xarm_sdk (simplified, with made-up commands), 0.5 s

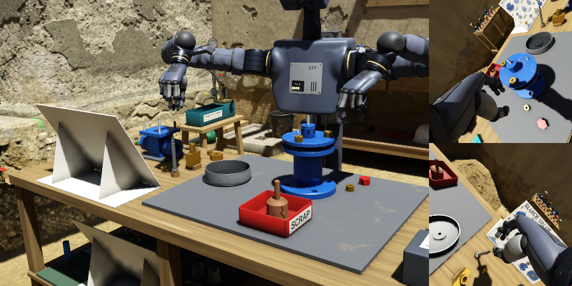R 542 -290 247, 0 0 -100, 100 9 0, 22, tips 15 29 124, 24 65 125, 6 65 125, -10 40 66, -22 39 60. L 485 256 232, 0 0 -100, -76 65 0, 33, tips 15 -23 125, 24 -71 126, 6 -71 125, -10 -40 66, -22 -39 59. Camera 1776 533 536, -84 -47 -27, -48 88 -5
right.set_servo_cartesian([542.1, -289.9, 247.0, 179.7, -0.2, 95.1])
right.set_gripper_position(192)
right.move_thumb(14.9, 28.7, 124.1)
right.move_index(23.7, 65.3, 125.5)
right.move_middle(6.5, 65.3, 125.2)
right.move_ring(-10.0, 40.1, 65.7)
right.move_little(-21.7, 39.0, 59.7)
left.set_servo_cartesian([485.3, 256.3, 231.6, 179.8, 0.2, -130.3])
left.set_gripper_position(297)
left.move_thumb(15.1, -22.8, 124.7)
left.move_index(23.8, -71.4, 125.8)
left.move_middle(5.9, -71.3, 125.2)
left.move_ring(-9.9, -40.0, 66.3)
left.move_little(-21.5, -39.1, 59.4)

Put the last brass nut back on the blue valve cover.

right.set_servo_cartesian([542.0, -289.7, 247.2, 179.7, -0.2, 95.1])
right.set_gripper_position(195)
right.move_thumb(15.5, 28.1, 124.4)
right.move_index(23.7, 64.9, 125.8)
right.move_middle(6.5, 65.5, 125.2)
right.move_ring(-9.9, 40.2, 65.3)
right.move_little(-21.5, 39.0, 59.7)
left.set_servo_cartesian([485.3, 256.6, 102.6, 180.0, 0.1, -98.2])
left.set_gripper_position(296)
left.move_thumb(14.9, -22.7, 124.7)
left.move_middle(6.7, -71.7, 126.0)
left.move_ring(-9.9, -39.9, 66.3)
left.move_little(-21.3, -39.1, 59.4)
